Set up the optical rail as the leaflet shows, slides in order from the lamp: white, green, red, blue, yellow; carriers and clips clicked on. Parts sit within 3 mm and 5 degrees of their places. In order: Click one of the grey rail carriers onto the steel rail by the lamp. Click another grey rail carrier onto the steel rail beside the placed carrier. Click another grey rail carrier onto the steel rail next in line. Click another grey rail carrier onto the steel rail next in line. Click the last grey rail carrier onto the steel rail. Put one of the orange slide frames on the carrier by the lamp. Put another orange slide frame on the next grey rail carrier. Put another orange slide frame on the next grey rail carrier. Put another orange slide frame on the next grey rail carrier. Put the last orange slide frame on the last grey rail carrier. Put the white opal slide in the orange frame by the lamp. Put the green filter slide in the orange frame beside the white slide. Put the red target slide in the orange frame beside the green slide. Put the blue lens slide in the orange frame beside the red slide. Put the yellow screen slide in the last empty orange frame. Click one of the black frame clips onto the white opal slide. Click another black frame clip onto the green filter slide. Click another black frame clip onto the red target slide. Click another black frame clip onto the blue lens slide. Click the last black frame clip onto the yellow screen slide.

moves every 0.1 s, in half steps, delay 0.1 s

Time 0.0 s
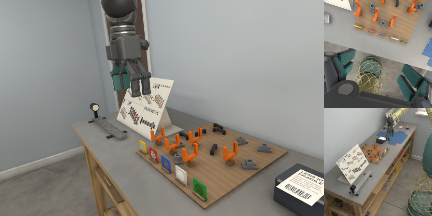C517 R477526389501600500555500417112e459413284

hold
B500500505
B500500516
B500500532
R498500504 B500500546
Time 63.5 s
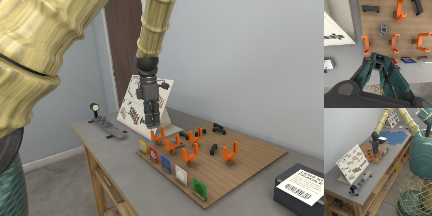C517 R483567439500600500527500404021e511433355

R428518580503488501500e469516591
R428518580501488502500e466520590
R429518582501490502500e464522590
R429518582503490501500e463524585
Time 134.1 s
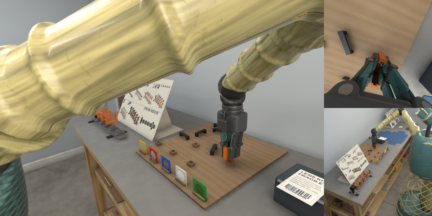C517 R554589402500600500555500416013e545477295

R498456501
R491442505e490484487
R468438521e489472509
R442442540497498499500e488458535
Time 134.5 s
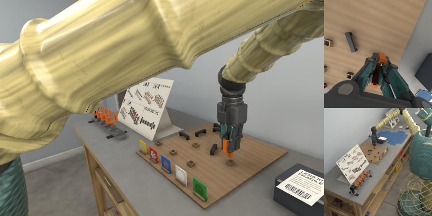C517 R552578403500600501555500416013e543473293

R422458556e488452560
R409478563e489454573
R409488566e486456581
R409496563e485462582
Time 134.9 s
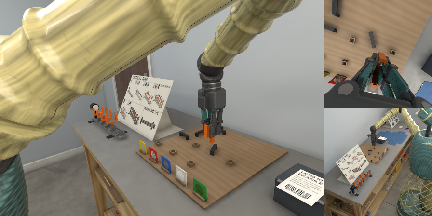C517 R535571416501600499556498417013e540462310

R411502562e484468585
R409502563501498502500e481472589
R406502565e476474592
R409502566e472476592
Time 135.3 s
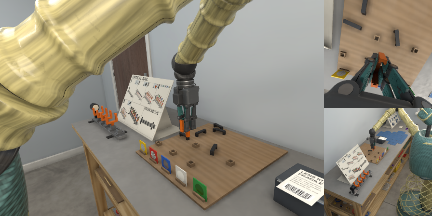C517 R515571430501600498556498417013e535454330

R410502565e468478594
R410502565500500500500e467482592
R410502565e465486591
R408502564e459488590
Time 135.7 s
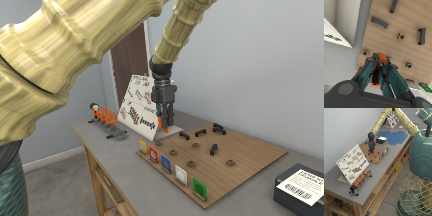C517 R495571444501600498556498417013e527450352

R408502564503498501500e456490589
R409502566e454494588
R411502567e450496586
R410504565500500500500e447500585
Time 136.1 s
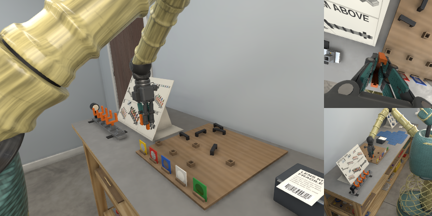C517 R475572458502600498557498418013e516448372

R410502565e445502582
R409504563e443504578
R413504561501498502500e445508573
R420506557e448512566
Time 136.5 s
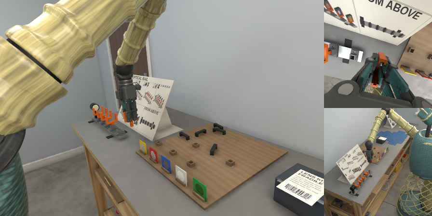C517 R455573472502600498557497418013e503449390

R435508548e455512555
R454510536e466512542
R471510521e479510528
R484508512e488508516
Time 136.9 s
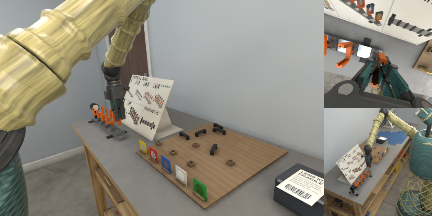C517 R442575482501600498558497418013e495451399

R493506504500498500500e496506509
R498504501e500504504
R500502500e500500500
hold
